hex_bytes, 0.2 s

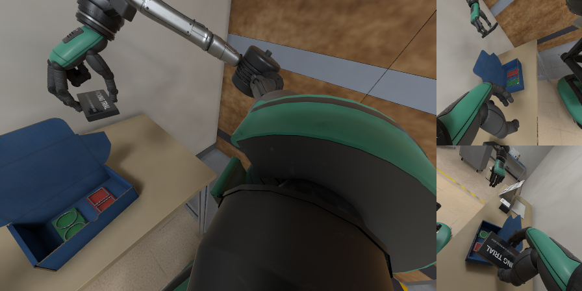R -268 180 316, -1 100 -1, -74 -1 -67, 52, tips 16 14 125, 24 82 126, 6 81 125, -10 43 56, -22 42 50. L -404 267 -136, 0 100 0, -15 0 -99, 37, tips 15 -21 124, 24 -73 125, 6 -72 125, -10 -40 66, -22 -39 59. Base. Head -62 41. Camera 1321, 6 68 73, 100 -9 0

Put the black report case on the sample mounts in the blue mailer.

8008008008008008009BB8008008008008008008008008008008008008008008008008008008008008009F280080080080080080080080080080080080080080080073A6DB796800800
